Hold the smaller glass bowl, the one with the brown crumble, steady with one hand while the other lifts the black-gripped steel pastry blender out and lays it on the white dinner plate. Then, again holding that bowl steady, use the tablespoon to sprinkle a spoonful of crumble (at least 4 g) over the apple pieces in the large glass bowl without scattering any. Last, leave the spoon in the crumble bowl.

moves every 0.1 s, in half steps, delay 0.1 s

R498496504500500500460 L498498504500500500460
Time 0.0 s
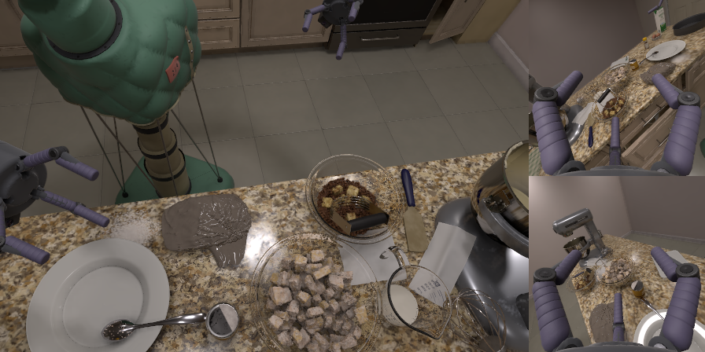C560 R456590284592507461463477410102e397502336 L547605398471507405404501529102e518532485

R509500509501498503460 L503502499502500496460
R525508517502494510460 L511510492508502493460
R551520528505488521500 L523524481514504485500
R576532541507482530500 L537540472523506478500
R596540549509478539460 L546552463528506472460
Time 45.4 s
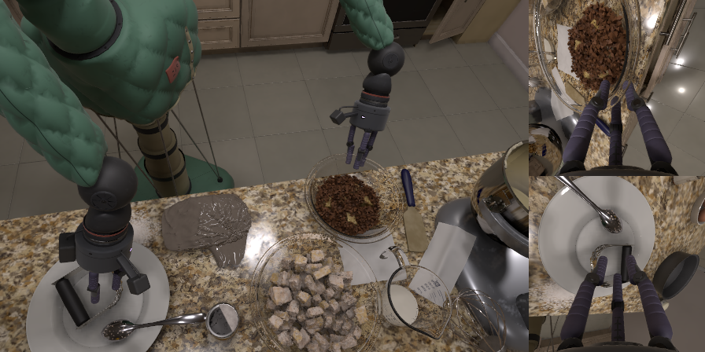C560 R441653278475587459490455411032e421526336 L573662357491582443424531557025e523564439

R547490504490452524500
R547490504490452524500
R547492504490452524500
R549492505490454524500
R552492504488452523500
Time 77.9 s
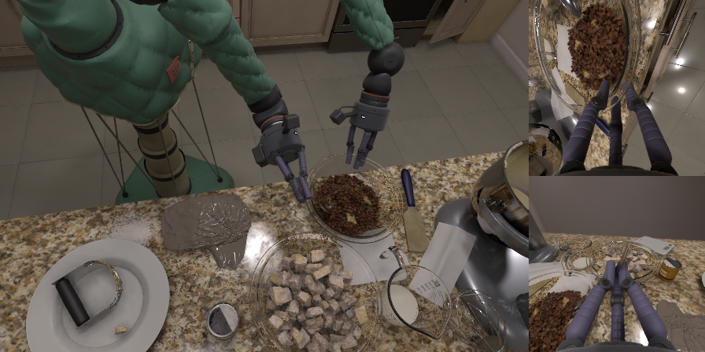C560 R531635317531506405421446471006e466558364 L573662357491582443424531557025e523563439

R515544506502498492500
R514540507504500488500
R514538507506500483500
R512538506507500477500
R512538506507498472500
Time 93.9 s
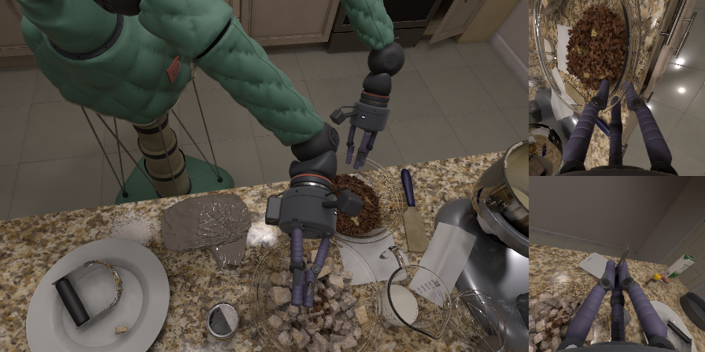C560 R523609266486509401444417501006e465548345 L573662357491582443424531557025e523563439

hold
hold
hold
hold
hold
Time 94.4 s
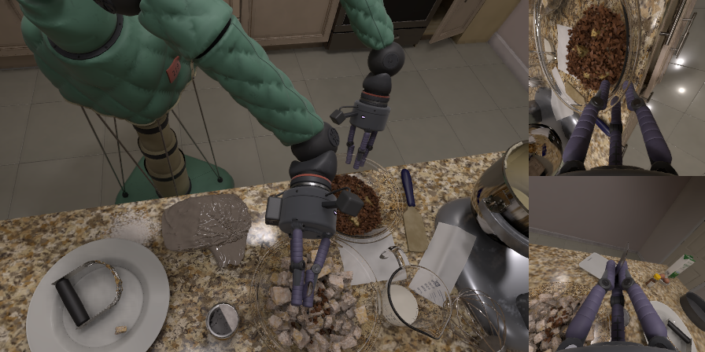C560 R523609266486509401444417501006e465548345 L573662357491582443424531557025e523563439

hold
hold
hold
hold
hold
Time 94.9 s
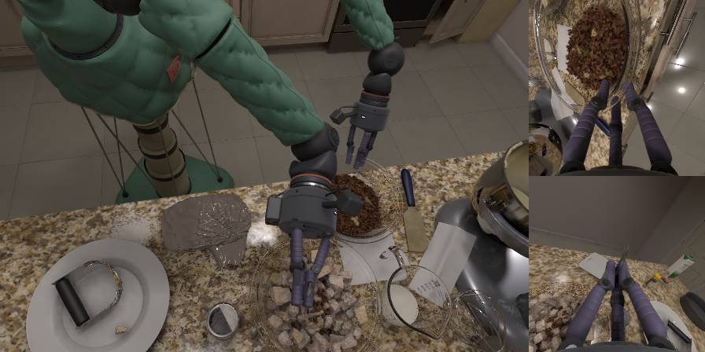C560 R523609266486509401444417501006e465548345 L573662357491582443424531557025e523563439

hold
hold
hold
hold
hold
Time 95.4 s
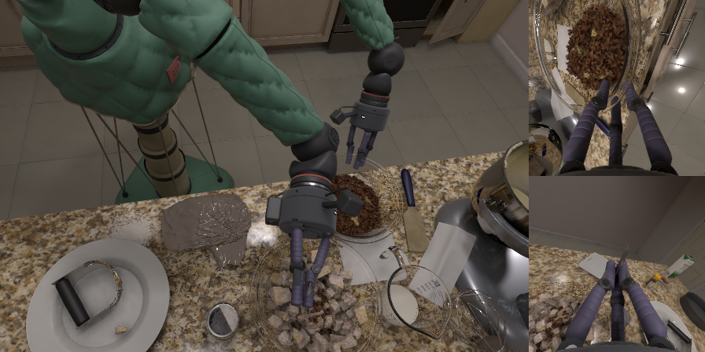C560 R523609266486509401444417501006e465548345 L573662357491582443424531557025e523563439

hold
hold
hold
hold
hold
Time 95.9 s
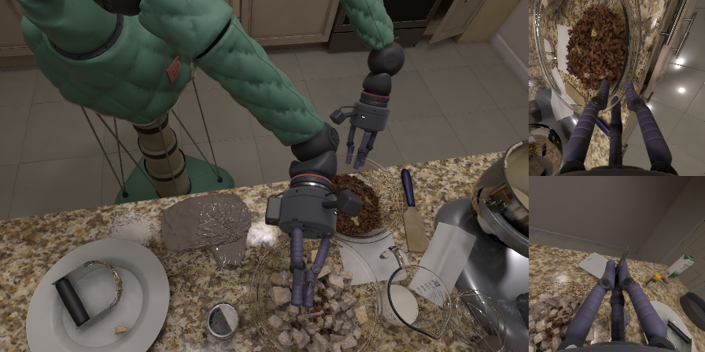C560 R523609266486509401444417501006e465548345 L573662357491582443424531557025e523563439

hold
hold
hold
hold
hold
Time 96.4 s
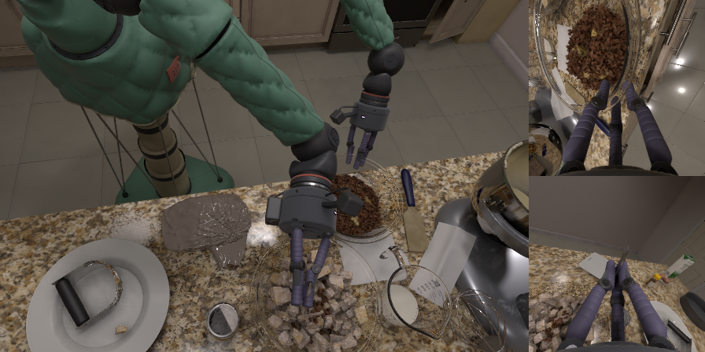C560 R523609266486509401444417501006e465548345 L573662357491582443424531557025e523563439

hold
hold
hold
hold
hold
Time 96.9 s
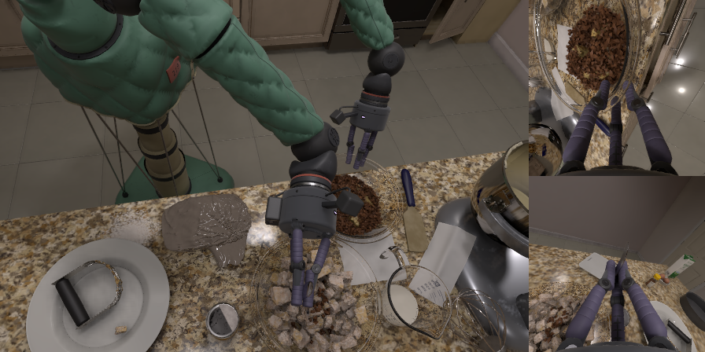C560 R523609266486509401444417501006e465548345 L573662357491582443424531557025e523563439

hold
hold
hold
hold
hold
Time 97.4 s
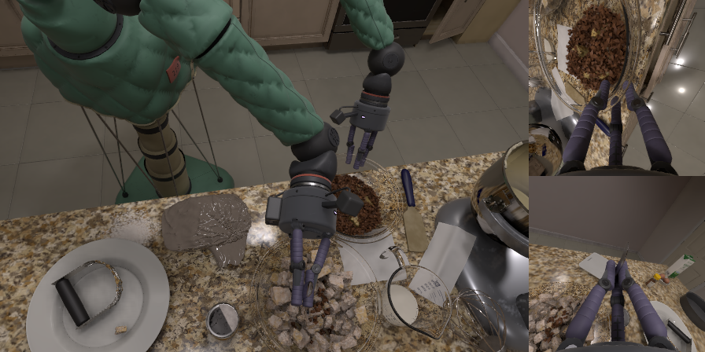C560 R523609266486509401444417501006e465548345 L573662357491582443424531557025e523563439

hold
hold
hold
hold
hold
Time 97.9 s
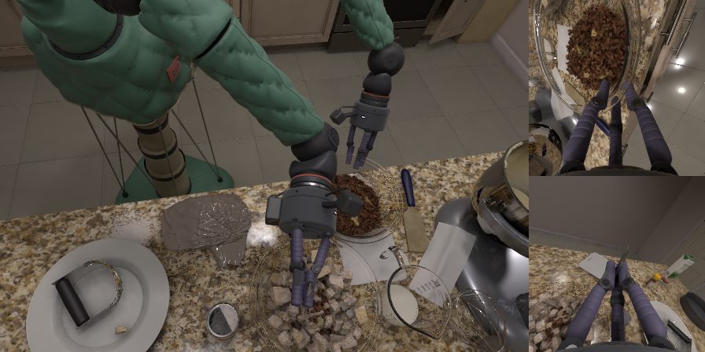C560 R523609266486509401444417501006e465548345 L573662357491582443424531557025e523563439

hold
hold
R503498513506500496500
R510500525512500490500
R518504543521498481500
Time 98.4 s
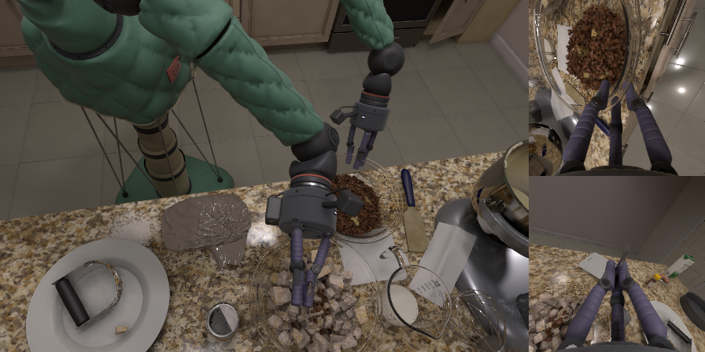C560 R523609266486509401443417500006e465548345 L573662357491582443424531557025e523563439

R524508558529498474500
R530512569535498471500
R533518576539498468500
R535524581540498466500
R537528582540500466500
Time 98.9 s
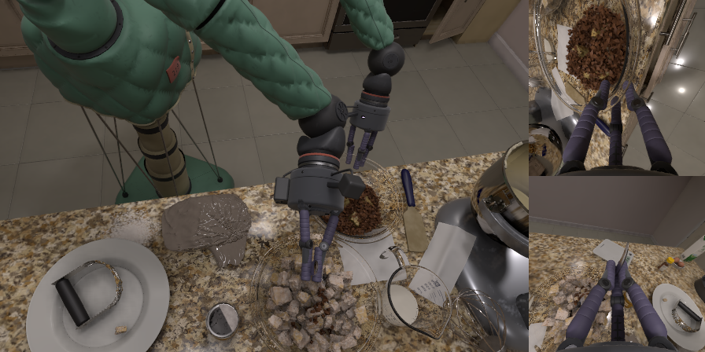C560 R528611276490529405432428486006e465541350 L573662357491582443424531557025e523563439

R539534585540498466500
R541538586540498466500
R545542588540498466500
R547548592540498466500
R551560594540498466500
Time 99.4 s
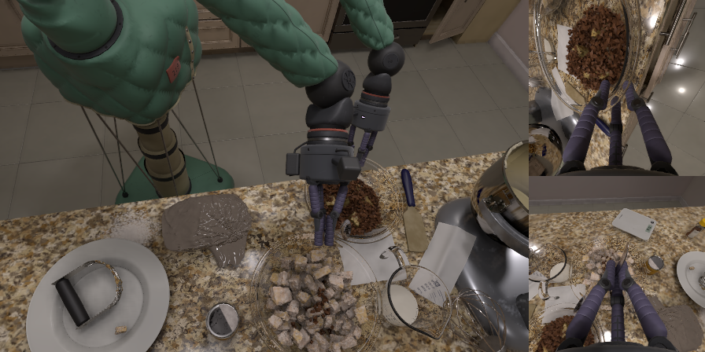C560 R535619292500553415418451469006e464536354 L573662357491582443424531557025e523563439

R551576594537498467500
R550594591535498471500
R548608586532498474500
R544616577527498478500
R539616568522498480500
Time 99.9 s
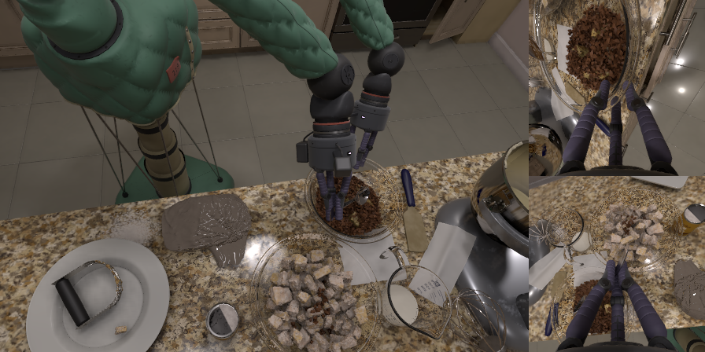C560 R546634309514571431411478460006e467539357 L573662357491582443424531557025e523563439

R530600551517498484500
R521580538513500489500e522562509
R510556523
R504540513504500497510
R499522506
